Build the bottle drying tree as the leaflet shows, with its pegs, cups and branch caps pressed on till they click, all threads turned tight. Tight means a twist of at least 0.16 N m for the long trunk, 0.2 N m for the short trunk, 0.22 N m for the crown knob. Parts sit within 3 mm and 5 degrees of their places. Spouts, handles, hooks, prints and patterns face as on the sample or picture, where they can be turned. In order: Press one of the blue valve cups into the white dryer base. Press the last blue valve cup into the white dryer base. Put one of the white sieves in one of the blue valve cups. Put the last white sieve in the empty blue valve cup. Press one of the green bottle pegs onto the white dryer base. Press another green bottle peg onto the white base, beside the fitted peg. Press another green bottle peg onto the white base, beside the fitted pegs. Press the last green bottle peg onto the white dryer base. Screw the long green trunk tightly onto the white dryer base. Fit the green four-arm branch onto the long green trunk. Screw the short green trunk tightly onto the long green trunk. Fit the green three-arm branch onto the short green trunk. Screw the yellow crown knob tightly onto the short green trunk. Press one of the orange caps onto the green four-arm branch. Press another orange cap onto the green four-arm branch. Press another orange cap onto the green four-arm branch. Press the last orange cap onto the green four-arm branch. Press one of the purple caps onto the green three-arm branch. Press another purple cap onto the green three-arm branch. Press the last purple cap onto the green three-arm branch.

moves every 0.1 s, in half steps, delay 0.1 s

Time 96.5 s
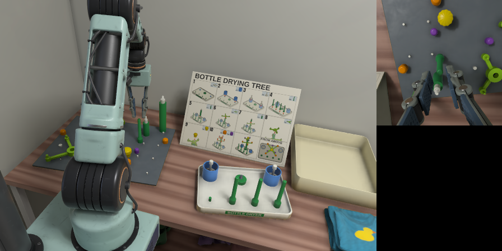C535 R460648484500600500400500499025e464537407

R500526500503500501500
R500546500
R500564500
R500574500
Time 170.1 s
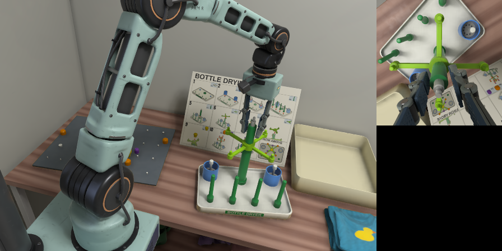C535 R556625433500600501406500535035e487528385

R500500500500394500500
R498502501498394501500
R500500500498396501500
R501500502500394500500
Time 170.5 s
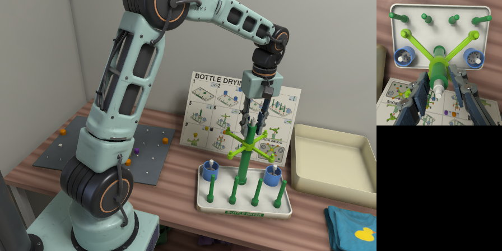C535 R556625433500600500410500456035e489528383

R500500500501402502500
R499500498500438500500
hold
R500500500500498500500
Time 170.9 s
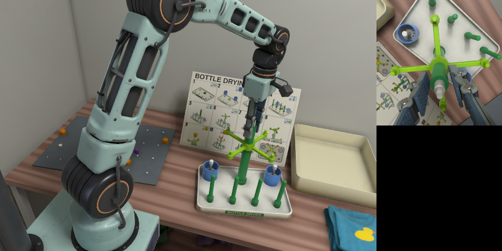C535 R556625433500600501440501420035e490528381

R500500500
R500500500500500500466
hold
hold
